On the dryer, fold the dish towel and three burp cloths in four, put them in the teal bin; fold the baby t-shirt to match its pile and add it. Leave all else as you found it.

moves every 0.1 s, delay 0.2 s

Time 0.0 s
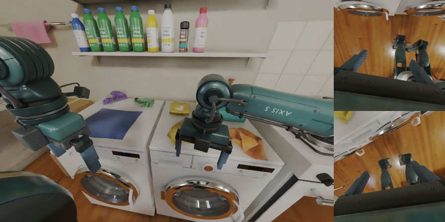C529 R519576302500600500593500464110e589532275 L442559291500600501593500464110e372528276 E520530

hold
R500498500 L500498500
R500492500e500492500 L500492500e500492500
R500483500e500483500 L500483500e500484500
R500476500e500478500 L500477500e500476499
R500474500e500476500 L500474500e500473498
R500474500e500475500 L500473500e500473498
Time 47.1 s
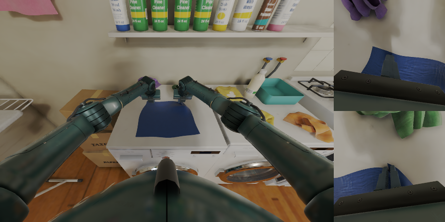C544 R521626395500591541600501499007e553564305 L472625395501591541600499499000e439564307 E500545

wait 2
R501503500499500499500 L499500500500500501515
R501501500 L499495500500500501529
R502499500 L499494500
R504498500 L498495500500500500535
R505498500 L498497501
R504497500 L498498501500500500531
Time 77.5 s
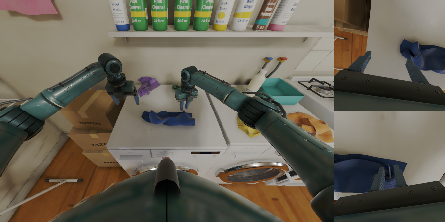C544 R522617367501600500593499536020e565560305 L446593357500598518600500498089e395558295 E500545

R499509501
R500507500
R500507500
R500508500
R500508500
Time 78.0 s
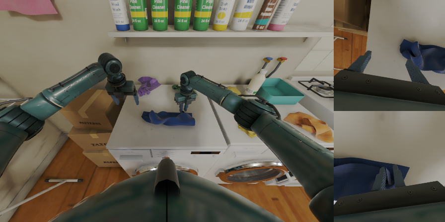C544 R522622368500600500593500536020e563562305 L446594357500598518600500498089e395558295 E500545

R500506500
hold
hold
R500499500500501500480
hold
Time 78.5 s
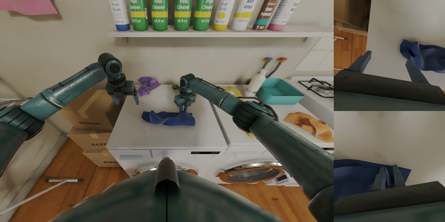C544 R522625368500600500593500536020e562564304 L446594357500598518600500498089e395558295 E500545

hold
hold
hold
hold
hold
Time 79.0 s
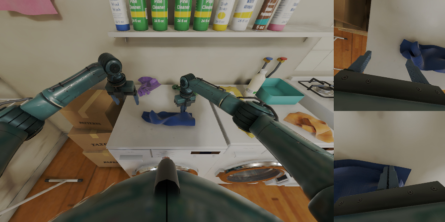C544 R522625368500600500593500536002e562564304 L446594357500598518600500498089e395558295 E500545

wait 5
R502492499
R504484497
R506480496
R505481496500499500500
R505481496
R505481496e511490501
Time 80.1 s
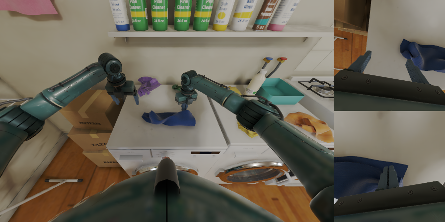C544 R523620367500600500593500536002e565562304 L446593357500598518600500498089e395558295 E500545

R506480496
R505482496
R503489498
hold
R500500500
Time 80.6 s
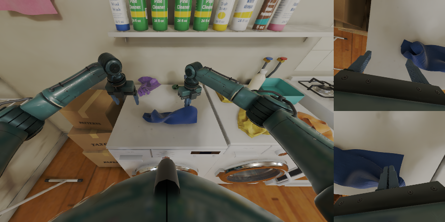C544 R526610365500600500593500536002e571558304 L446593357500598518600500498089e395558295 E500545

hold
hold
R496485498505495504500
R493471496510491507500
R492463495512490508500
R491464494511489508500
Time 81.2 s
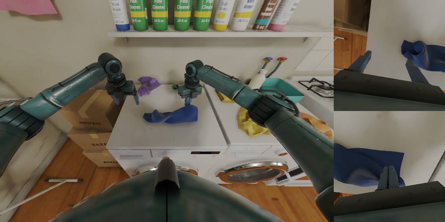C544 R526607364498600503592500539002e573557304 L446593357500598518600500498089e396558295 E500545

R490463495511489508500
R490463495512489508500
R490463495512489508500
R491464495512489508500e516492494
R491463495512489508500
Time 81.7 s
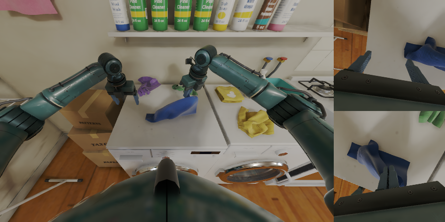C544 R521587362482596522583503556002e584555300 L446593357500598518600500498089e395558295 E500545

R490463494511489508500
R490462495509490508500
R490462497507490509500
R490461498506490509500
R490461498505490508500
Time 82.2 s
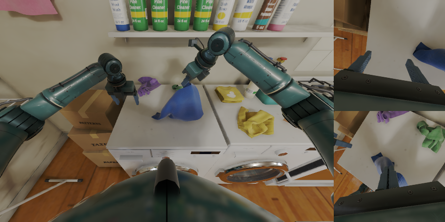C544 R515568359463586536570501571002e590552298 L446594357500598518600500498089e395558295 E500545

R489461498505490508500
R489461498505490509500
R490461497506491509500
R490461497506491509500
R490461497505490508500
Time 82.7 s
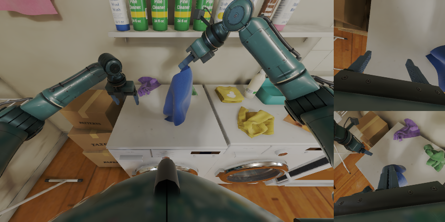C544 R510547359444575535556503583002e589547299 L446594357500598518600500498089e396558295 E500545

R490461497505490508500
R490461497506490508500e493488504
R491463497506491508500
R495476498503494506500
hold
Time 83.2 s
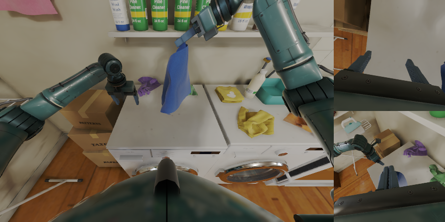C544 R505528357429563531542502591002e586542302 L446594357500598518600500498089e395558295 E500545

hold
hold
hold
hold
hold
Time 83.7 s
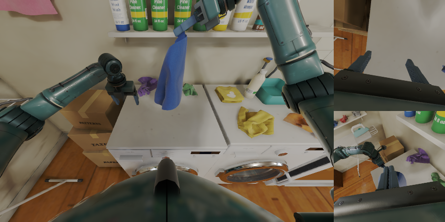C544 R503520357423557529535501594002e584541302 L446594357500598518600500498089e395558295 E500545

hold
hold
hold
hold
hold
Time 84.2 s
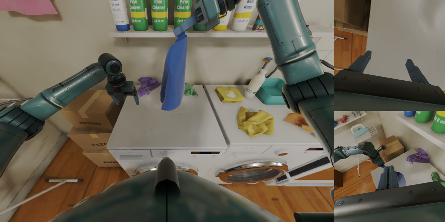C544 R503520357423557529535501594002e584541302 L446594357500598518600500498089e395558295 E500545

hold
hold
hold
hold
hold
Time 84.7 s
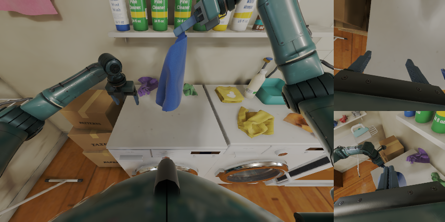C544 R503521357423557529535501594002e584541302 L446594357500598518600500498089e395558295 E500545

hold
hold
hold
hold
hold
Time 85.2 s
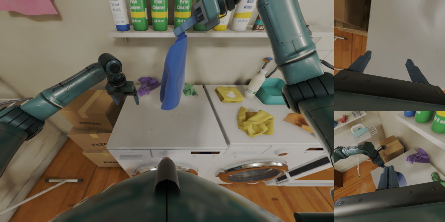C544 R503521357423557529535501594002e584541302 L446594357500598518600500498089e395558295 E500545

hold
hold
hold
hold
hold
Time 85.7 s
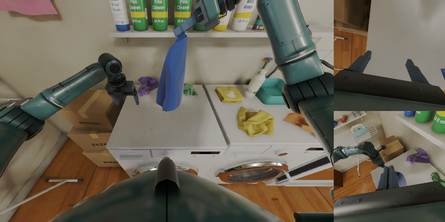C544 R503521357423557529535501594002e584541302 L446594357500598518600500498089e395558295 E500545

hold
hold
hold
L501499501504505497500
L502499501508510493497
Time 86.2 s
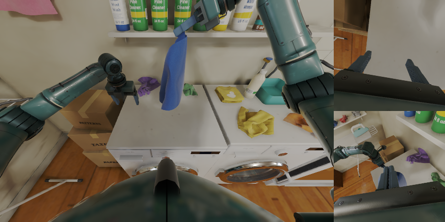C544 R503521357423557529535501594002e584541302 L446594357500598518600500498089e395558295 E500545

L502499501510512491500
L502500501510513491497
L503499501510513491500
L503499501510512490500
L502499500510512490500
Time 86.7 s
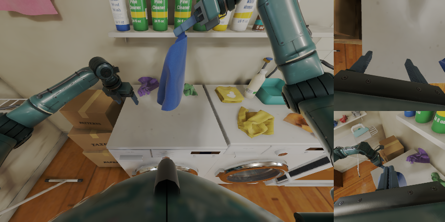C544 R503520357423557529535501594002e584541302 L447593358515594530598491481085e389561289 E500545

L502499500510513491497
L503498500511513491500
L503498500511513491500
L503498499510512491500
L503498499510512491497
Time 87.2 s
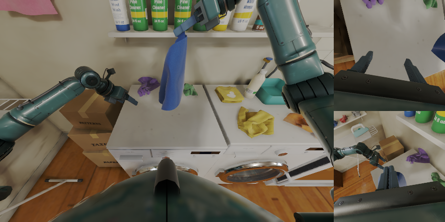C544 R503521357423557529535501594002e584541302 L448593358538583540588481457082e381564279 E500545

L503498499510513490500
L502497499510513490500
L502497499510512491500
L502497499510512491497
L502498499511513491500
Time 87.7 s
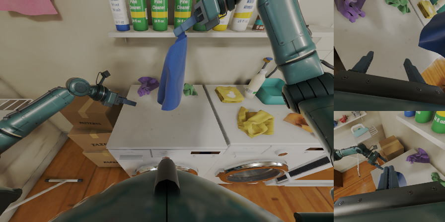C544 R503521357423557529535501594002e584541302 L449591357561567543571477434079e377567271 E500545

L502498498511513491500
L502497498511512491500
L501497498510512491497
L501497498510513491500
L501497497511513491500
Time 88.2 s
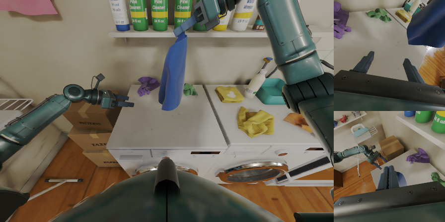C544 R503521357423557529535501594002e584541302 L450590357579547538551482416076e378573267 E500545

L502496497511513491500
L501497497511513491497e511511507
L501497497511513491500
L500497497510511492500
L500497498506507495500
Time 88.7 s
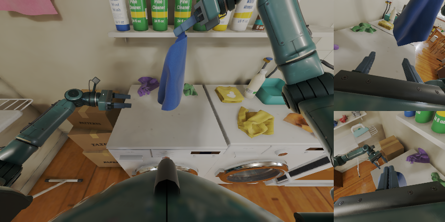C544 R503520357423557529535501594002e584541302 L451588355593527524527492404070e383580269 E500545

L500499499
hold
L500501500500500500500
hold
hold
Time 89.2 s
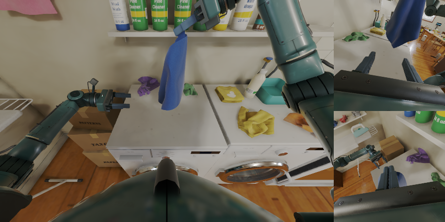C544 R503520357423557529535501594002e584540302 L451587354597517516516500401070e387582271 E500545

hold
hold
hold
R499495500 L510501495500493500497
R499490500 L519501491500486500496
R500487499 L523501487500483499500
